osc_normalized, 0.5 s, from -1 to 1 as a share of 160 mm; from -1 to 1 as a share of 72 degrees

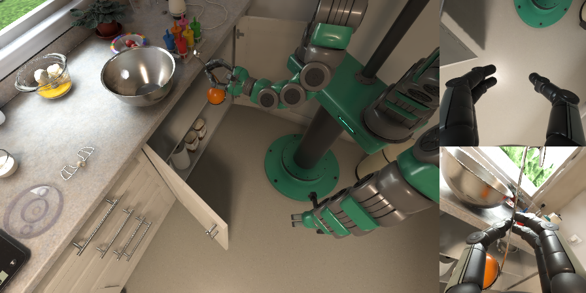R 588 -178 861, 51 -86 -2, -62 -39 68, 0, tips 0 -9 146, 12 8 146, -12 3 146. L 478 374 564, -10 -13 -99, -91 42 4, 55, tips 0 36 145, 12 -36 147, -12 -35 146. Camera 804 401 1395, -19 -46 -87, -90 43 -4

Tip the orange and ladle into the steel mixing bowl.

[0.165, 0.053, 0.697, 0.007, -0.006, 0.019, 1.00, 0.000, 0.000, 0.000, 0.000, 0.000, 0.000, 0.000, 0.000, 0.000, 0.000, 0.000, 0.000, 0.000, 0.000, 0.000, 0.12, 0.000, 0.000, 0.000, 0.000, 0.000, 0.000, 0.000, 0.000, 0.000]
